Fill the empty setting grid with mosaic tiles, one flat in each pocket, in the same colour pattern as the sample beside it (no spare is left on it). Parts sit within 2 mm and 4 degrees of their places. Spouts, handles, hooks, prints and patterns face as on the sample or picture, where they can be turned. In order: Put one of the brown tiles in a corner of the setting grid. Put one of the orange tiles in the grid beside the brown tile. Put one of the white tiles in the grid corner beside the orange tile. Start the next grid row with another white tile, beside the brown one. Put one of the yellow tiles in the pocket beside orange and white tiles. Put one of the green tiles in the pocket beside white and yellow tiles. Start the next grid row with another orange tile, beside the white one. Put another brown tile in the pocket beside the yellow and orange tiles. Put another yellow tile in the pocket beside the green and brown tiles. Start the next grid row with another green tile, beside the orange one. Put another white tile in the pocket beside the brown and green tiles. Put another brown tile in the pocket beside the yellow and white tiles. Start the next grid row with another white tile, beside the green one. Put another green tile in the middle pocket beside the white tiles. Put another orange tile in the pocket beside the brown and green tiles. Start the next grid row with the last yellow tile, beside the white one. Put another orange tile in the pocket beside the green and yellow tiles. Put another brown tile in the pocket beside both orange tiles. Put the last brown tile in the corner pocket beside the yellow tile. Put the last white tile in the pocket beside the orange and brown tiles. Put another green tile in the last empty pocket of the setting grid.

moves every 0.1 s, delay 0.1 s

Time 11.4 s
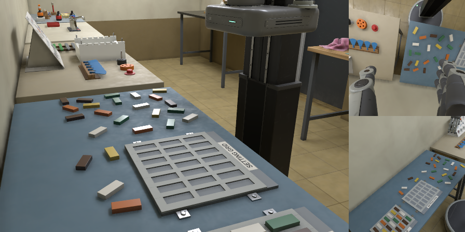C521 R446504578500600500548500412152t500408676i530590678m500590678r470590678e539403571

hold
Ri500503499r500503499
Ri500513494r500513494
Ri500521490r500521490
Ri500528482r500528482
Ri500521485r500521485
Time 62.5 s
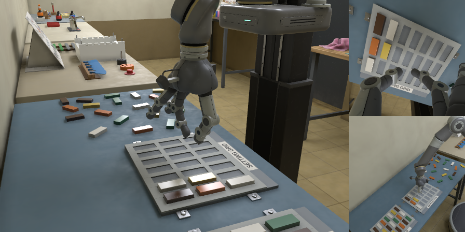C521 R513585439499600500430500571021t500477676i530625657m500521678r470625657e531439498

R489497553501482500500
R488500552501482500500
R488502552501482500500
R489504552501482500500
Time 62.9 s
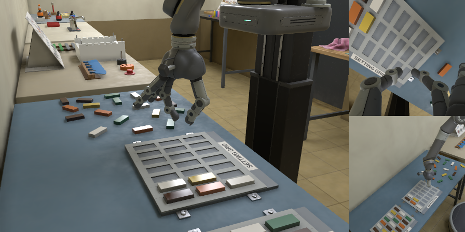C521 R507585462499600500413499549021t500477676i530625657m500521678r470625657e525431510

R489506552501482500500
R488509552501482500500e483496525
R489511548500483500500
R491513542500484500500
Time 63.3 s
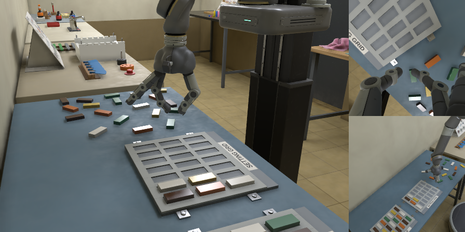C521 R503588482499600500403498525021t500477676i530625657m500521678r470625657e520429519

R493513532501487500500
R495513522501491500500
R497512514500495500500
R498509507500497501500
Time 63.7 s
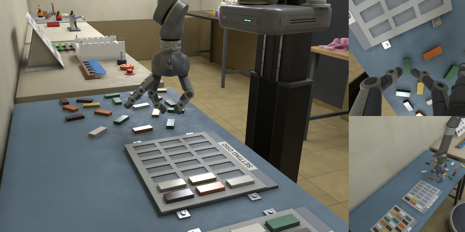C521 R500594495499600500400499507021t500477676i530625657m500521678r470625657e515431524

R500505502
R500502500
hold
hold
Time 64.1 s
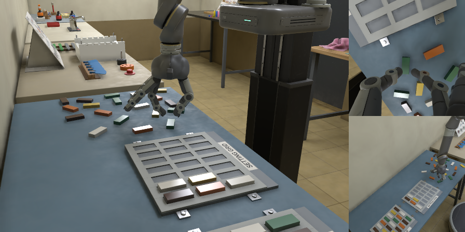C521 R500596496498600500400498506021t500477676i530625657m500521678r470625657e514432522

R500500500
hold
hold
R500507500t500505500m500496500
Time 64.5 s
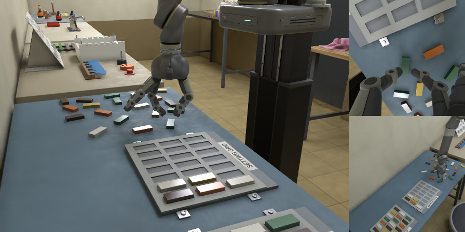C521 R500596496498600500400498506021t500477676i530625657m500521678r470625657e515432522

R501513499500501500500
R501513499t500505500m500496500
R500509500t500505500m500496500
R500505500t500505500m500496500
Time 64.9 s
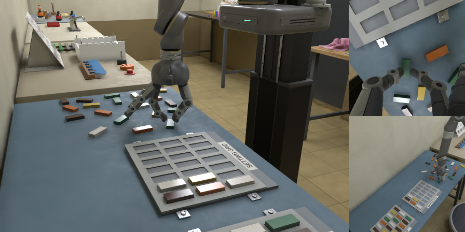C521 R500601496498600500400498507012t500482676i530625657m500517678r470625657e514436518

R500502501t500505500m500496500
Rt500505500m500496500
Rt500505500m500496500
Rt500505500m500495500
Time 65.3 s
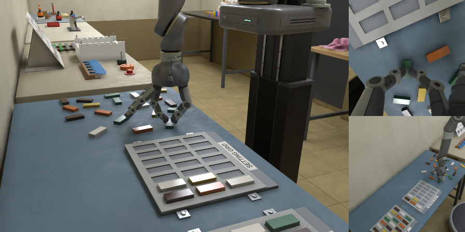C521 R500601496498600500400498507005t500486676i530625657m500514678r470625657e513436517

Rt500501499m500498499
Rt500502498i500498502m500495497r500498502
Rt500505497i500493506m500490495r500493506
R500499500t500506497m500488495
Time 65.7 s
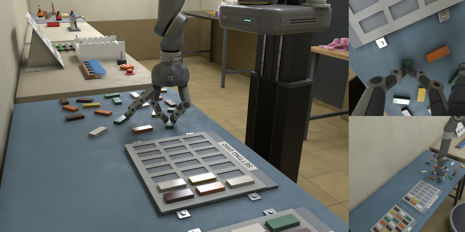C521 R500601496498600500400498507002t500488675i530624658m500513678r470624658e513436517

R500496500i500493506r500492506
R502491497500503500500i500492506r500492506
R504485492500506500500i500492506r500492506
R508481482501510500500i500492506r500492505
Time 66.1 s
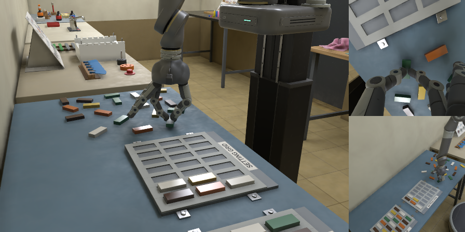C521 R501597494498600500401498511001t500488675i530613666m500512678r470613666e515433519

R513481473501514500500i500492505r500492505
R516483465501516501500r500492505
R519486460501516501500i500497502r500492505e521496483
R519489458501516501500i500496502r500492504
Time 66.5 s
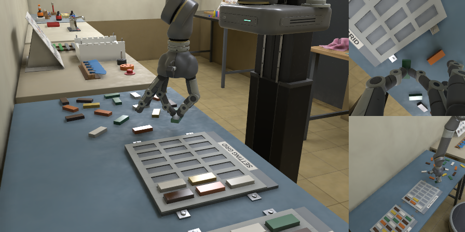C521 R508590480497600502406496534001t500488675i530606671m500512678r470604672e524430514

R519491458501517501500
R520494457501517500500
R520495456500516500500i500497501r500496502
R519497457500516501500i500496502
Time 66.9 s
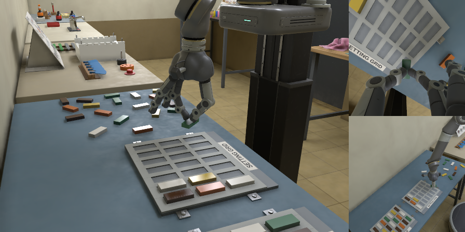C521 R516587460497600505418495557001t500488675i530602673m500512678r470598675e533432504

R520499457501516501500
R520500456501517500500i500496502e514515477
R520501457500517500500e512517479
R519503458500516500500
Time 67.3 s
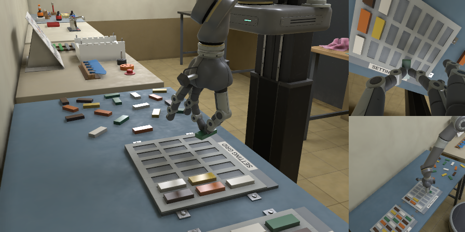C521 R525587441498600507436493577001t500488675i530597675m500512678r470595677e541438493

R519505458501516500500
R518508461501516500500i500498501
R515511467500514500500
R511511476500511500500
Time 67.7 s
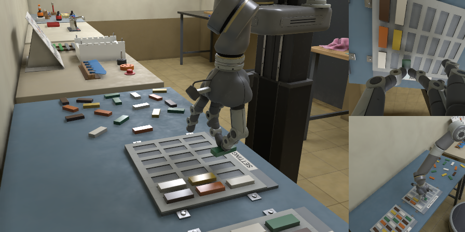C521 R534590424500600509456492590001t500488675i530596676m500512678r470595677e547449483

R507511484500507501500
R504509491499504500500
R501506497499502500500
R499503500
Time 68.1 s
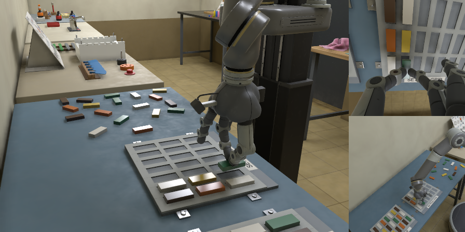C521 R536594419501600509464492593001t500488675i530595676m500512678r470595677e549454480

hold
hold
R500500500
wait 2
R500505499
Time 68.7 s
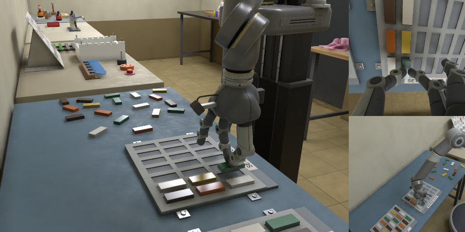C521 R536595419501600509464492593001t500488675i530595676m500512678r470595677e549454480

R500509498
R500509499
R499505499
R499503499
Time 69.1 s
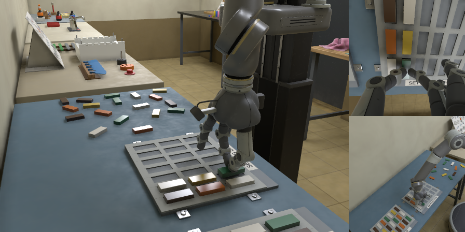C521 R536598419501600509464492593001t500488675i530595676m500512678r470595677e549457478

R499502499499500500500
R499502500496500500500
R500501502493500500500
R500501503494500500500
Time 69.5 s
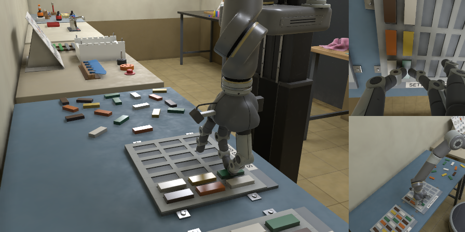C521 R535599418501600507464494593001t500488675i530595676m500513678r470595677e549457479

R500501502496500500500
hold
hold
hold
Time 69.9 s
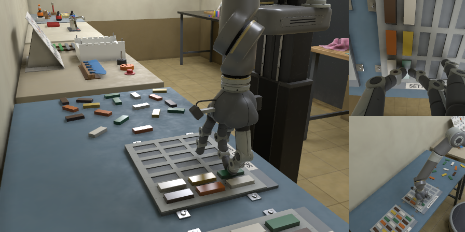C521 R535599419500600500464500593001t500487675i530595676m500512678r470595677e548454480

Rt500505498i500502498m500491496r500503498
Rt500499499i500514492m500498498r500514492
R500500501t500492501i500517491m500506500r500517491
Rt500490501i500522486m500509501r500522487
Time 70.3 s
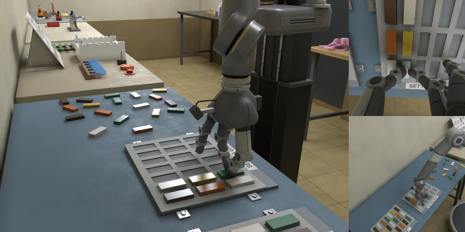C521 R535599419500600500464500593002t500487675i530602673m500512677r470602673e548454480

Rt500489501i500517488m500510501r500518487
Rt500490501m500506501
Rt500496500i500508493m500502500r500508493
Rt500499500
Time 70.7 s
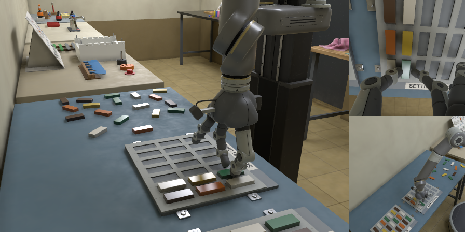C521 R535599419501600500464500593023t500475676i530623659m500521678r470623659e548454480

R500498500500501500500t500501500i500502498
R500494500
R497488504500503500500t500501500
R493482509500506500500e495484510
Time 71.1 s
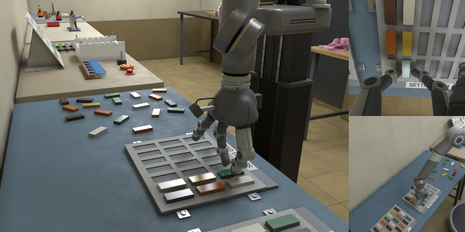C521 R535598419501600500465500594022t500476676i530625657m500521678r470625657e548453481

R485479516500507500500
R477479525500507500500
R471481532500507500500
R469485535501507500500
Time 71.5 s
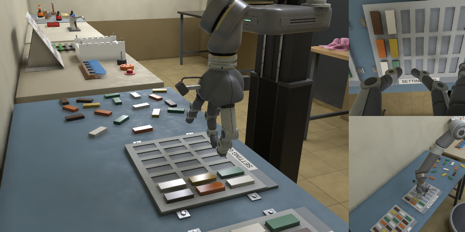C521 R527589428500600500475500597022t500476676i530625657m500521678r470625657e545444487

R467488537501507500500
R466491537501507500500
R466493537501507500500
R467495538500507500500e480490522
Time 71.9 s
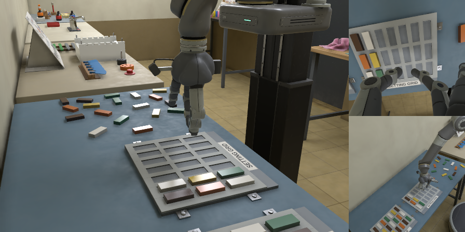C521 R513584444500600500486500599021t500476676i530625657m500521678r470625657e539436496

R467496538500507500500
R466497538501507500500
R466498537501507500500
R467500537501507500500
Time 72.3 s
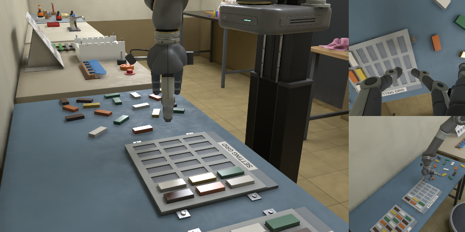C521 R497582461500600500497500600021t500476676i530625657m500521678r470625657e531432506

R466500537500507500500
R466501538500507500500
R466502538501507500500e480501521
R466502537501507500500e479503521
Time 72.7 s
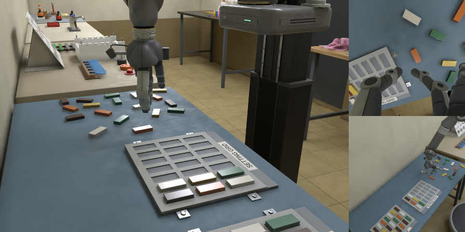C521 R481583480500600501509499600021t500476676i530625657m500521678r470625657e520431516

R466503537500507500500e481503519
R467505538500507500500e482505518
R467506538500507500500e481507518
R466506537500507500500e481508518
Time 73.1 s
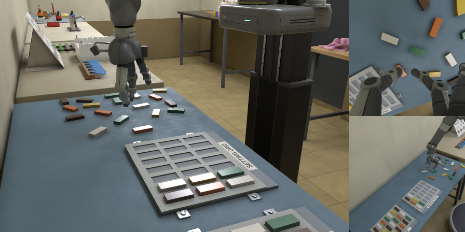C521 R465585497501600501520499598021t500476676i530625657m500521678r470625657e511433525

R466507537501508500500e481510517
R467510537501508500500e480513517
R469511534500507501500
R473513530500507501500
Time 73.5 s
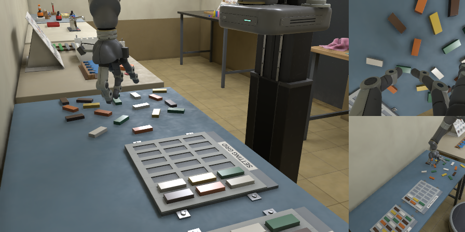C521 R451589513501600501531498595021t500476676i530625657m500521678r470625657e503439533

R479513524500507500500
R485513517500505500500
R491511510501504501500
R496508505
